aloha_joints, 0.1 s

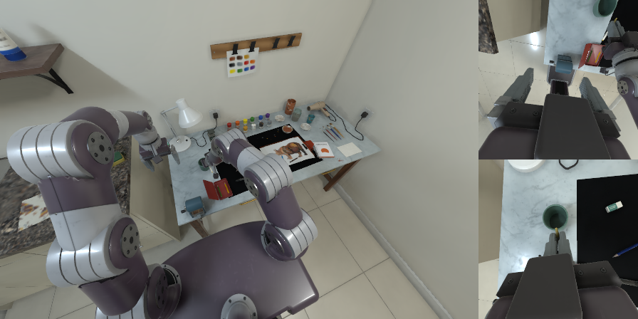R joints -14 46 44 63 0 -9 3, 603 -52 136, 57 14 -81, 20 -98 -3, 7. L joints -9 28 4 94 0 53 9, 485 125 361, 0 0 -100, 0 -100 0, 94. Torso joints 792. Camera 13 -26 909, 56 -22 -80, -36 -93 0
[-0.150, 0.495, 0.072, 1.646, -0.001, 0.929, 0.150, 1.00, -0.247, 0.795, 0.769, 1.101, 0.006, -0.151, 0.050, 0.08, 0.792]

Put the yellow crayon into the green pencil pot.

[-0.150, 0.493, 0.076, 1.643, 0.000, 0.930, 0.150, 1.00, -0.254, 0.862, 0.733, 1.080, 0.011, -0.318, 0.017, 0.06, 0.792]
